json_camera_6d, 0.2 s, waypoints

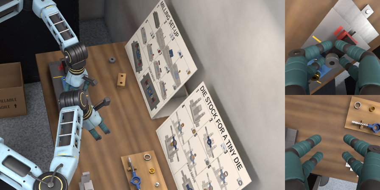R -149 115 1655, 29 44 85, 50 69 -53, 38, tips 19 -27 131, 19 27 131, -19 27 131, -19 -27 131. L -255 -8 1865, -8 64 77, -53 62 -58, 3, tips 19 11 129, 19 -8 128, -19 -21 131, -19 20 130. Base. Camera 2387, 8 -64 -76
{"right": {"position": [-0.149, 0.115, 1.655], "rotation": [0.817, -0.577, 0.015, 0.497, 0.690, -0.526], "gripper": 0.038, "thumb": [0.019, -0.027, 0.131], "index": [0.019, 0.027, 0.131], "middle": [-0.019, 0.027, 0.131], "ring": [-0.019, -0.027, 0.131]}, "left": {"position": [-0.255, -0.008, 1.865], "rotation": [0.846, 0.451, -0.285, -0.527, 0.624, -0.577], "gripper": 0.003, "thumb": [0.019, 0.011, 0.129], "index": [0.019, -0.008, 0.128], "middle": [-0.019, -0.021, 0.131], "ring": [-0.019, 0.020, 0.130]}, "base": [0.000, 0.000, 0.000]}

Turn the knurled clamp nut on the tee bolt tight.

{"right": {"position": [-0.149, 0.115, 1.655], "rotation": [0.824, -0.566, 0.015, 0.488, 0.697, -0.525], "gripper": 0.038, "thumb": [0.019, -0.027, 0.130], "index": [0.019, 0.027, 0.131], "middle": [-0.019, 0.027, 0.131], "ring": [-0.019, -0.027, 0.131]}, "left": {"position": [-0.257, -0.009, 1.866], "rotation": [0.848, 0.449, -0.281, -0.523, 0.625, -0.580], "gripper": 0.000, "thumb": [0.019, -0.010, 0.116], "index": [0.019, 0.021, 0.108], "middle": [-0.019, 0.017, 0.109], "ring": [-0.019, -0.015, 0.110]}, "base": [0.000, 0.000, 0.000]}
